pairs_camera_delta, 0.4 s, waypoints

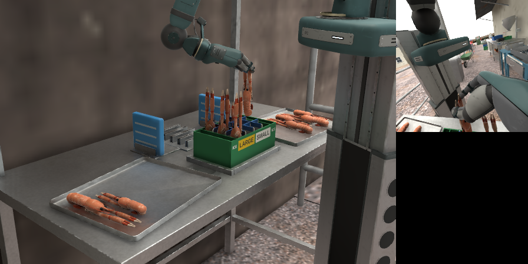R 143 -188 1283, 62 33 72, 68 24 -69, 12, tips 14 28 124, 15 66 125, 7 44 67. Base. Camera 522, 0 -95 -32

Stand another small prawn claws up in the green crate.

position x=+2 y=+25 z=+8 rotation rx=-0.1 ry=-0.4 rz=+0.4 grip=-12 thumb thumb_x=+1 thumb_y=+7 thumb_z=-1 index index_x=+1 index_y=-6 index_z=-1 middle middle_x=+0 middle_y=+1 middle_z=+0 | base forward=+0 left=+0 turn_left=+0.0
